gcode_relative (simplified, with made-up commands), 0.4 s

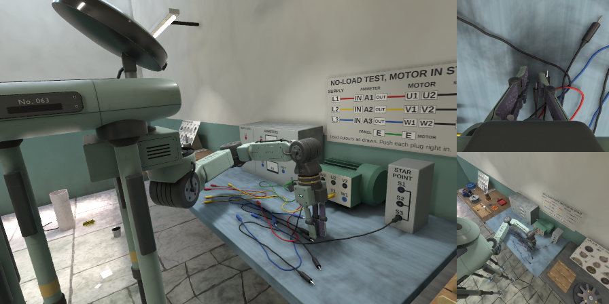R 569 -212 23, -1 -16 -99, -100 0 1, 18. Base. Camera 39 -646 437, 49 84 -23, 85 -52 -8

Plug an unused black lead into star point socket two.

G91 G1 X-5.9 Y23.7 Z-1.5
